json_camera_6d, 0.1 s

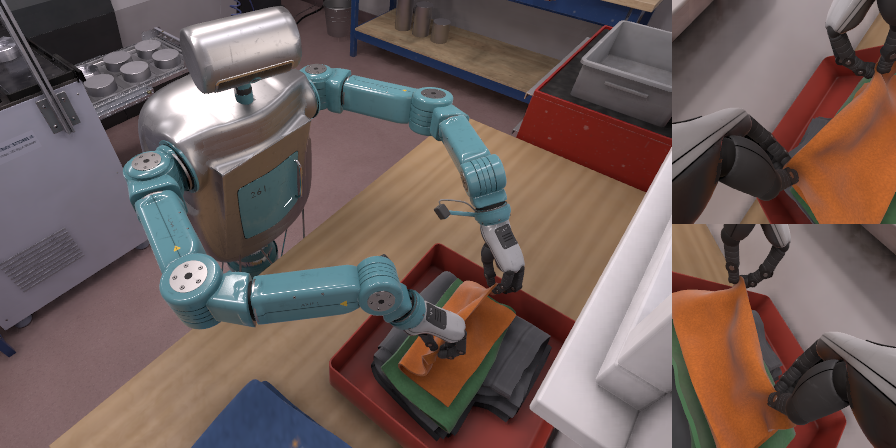R 185 224 762, 9 69 72, 98 8 -20, 0, tips 16 41 123, 16 57 125, 4 55 124. L 313 120 831, 4 73 69, -46 -60 66, 0, tips 14 -42 123, 17 -57 125, 4 -55 124. Base. Camera 867, 0 -68 -74
{"right": {"position": [0.185, 0.224, 0.762], "rotation": [0.195, -0.722, 0.663, 0.977, 0.084, -0.196], "gripper": 0.000, "thumb": [0.016, 0.041, 0.123], "index": [0.016, 0.057, 0.125], "middle": [0.004, 0.055, 0.124]}, "left": {"position": [0.313, 0.120, 0.831], "rotation": [-0.885, 0.347, -0.312, -0.464, -0.595, 0.656], "gripper": 0.000, "thumb": [0.014, -0.042, 0.123], "index": [0.017, -0.057, 0.125], "middle": [0.004, -0.055, 0.124]}, "base": [0.000, 0.000, 0.000]}

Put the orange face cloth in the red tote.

{"right": {"position": [0.195, 0.241, 0.767], "rotation": [0.178, -0.724, 0.667, 0.981, 0.077, -0.178], "gripper": 0.000, "thumb": [0.019, 0.065, 0.111], "index": [0.019, 0.037, 0.116], "middle": [0.005, 0.048, 0.120]}, "left": {"position": [0.323, 0.136, 0.836], "rotation": [-0.893, 0.335, -0.301, -0.449, -0.601, 0.661], "gripper": 0.000, "thumb": [0.019, -0.066, 0.111], "index": [0.020, -0.039, 0.117], "middle": [0.005, -0.049, 0.121]}, "base": [0.000, 0.000, 0.000]}
